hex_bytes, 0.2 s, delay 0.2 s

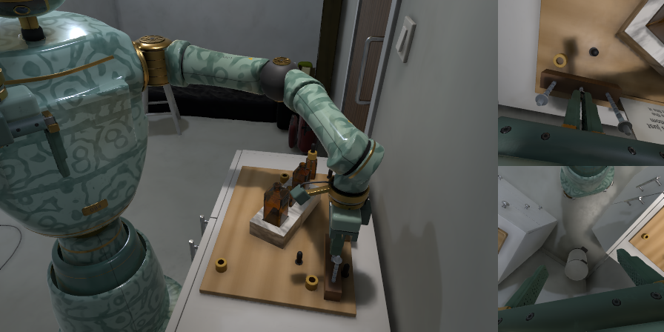R -314 286 378, 0 100 0, 76 0 66, 110. L 171 517 480, -1 100 0, 18 0 98, 5. Base. Camera 600, 0 56 83, 100 0 0

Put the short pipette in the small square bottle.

8008008008008008000008088005BA800800800FFF800800800
